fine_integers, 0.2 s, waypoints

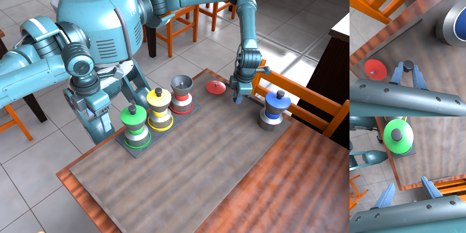R 293 -228 228, 0 0 -100, 100 0 0, 70. L 450 272 68, -9 9 -99, 70 -71 -13, 24. Base. Camera 785 -415 793, -46 46 -76, 71 70 0
29317,-22827,22753,-22168,-22227,40,7028,44988,27214,6815,-27966,-11499,712,2430,0,0,0

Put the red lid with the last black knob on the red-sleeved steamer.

29309,-22825,22750,-22169,-22227,35,7028,45158,25940,6930,-28608,-9548,-596,0,18,-5,-5
